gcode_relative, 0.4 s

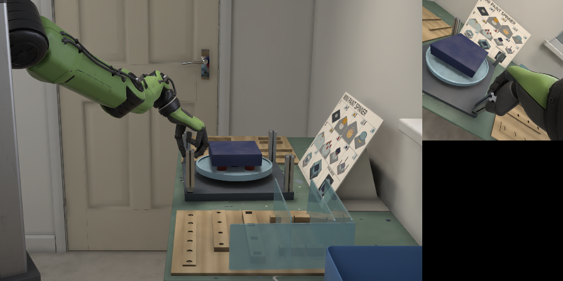R 415 -703 146, 1 1 -100, -47 -88 -1, 18, tips 15 28 124, 23 61 125, 7 62 125, -10 43 56. Base. Camera -1010 50 627, 84 -48 -27, -50 -87 1

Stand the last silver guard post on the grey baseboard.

G91 G1 X-0.5 Y0.4 Z-6.0 A0.0 B0.0 C0.0 S3.5
